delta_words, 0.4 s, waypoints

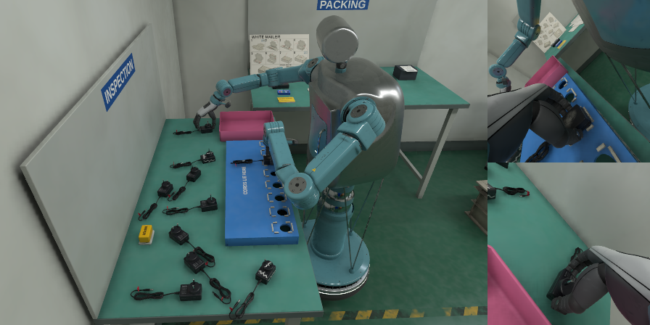R -195 812 1487, 0 100 0, -97 0 -24, 54, tips 15 11 124, 21 80 125, 4 81 125. L 116 779 1151, -2 100 0, 5 0 -100, 33, tips 16 -23 124, 21 -70 125, 4 -71 125. Base. Camera 838, 0 57 82, 100 0 0

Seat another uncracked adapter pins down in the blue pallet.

R right 0 close 15t502530494i500480497m500488497 L right 0 tipaway 0 close 15t503472491i499517495m500509497
